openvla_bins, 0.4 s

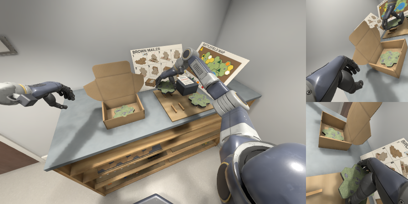R 82 -94 720, 2 73 68, -95 -19 24, 96, tips 15 -14 121, 22 107 124, 4 103 125, -12 99 122, -28 98 106. L -366 0 475, 6 53 84, -23 83 -51, 28, tips 15 -25 124, 21 -69 125, 4 -68 125, -12 -69 121, -27 -71 109. Base. Head -19 43. Camera 1378, 0 -73 -68

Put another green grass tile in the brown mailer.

104 161 86 128 95 99 232 128 128 128 128 129 127 128 128 128 128 128 128 128 128 128 128 128 128 128 128 128 74 128 128 128 128 128 128 128 128 128 128 128 128 128 128 128 128 128 128 128 128
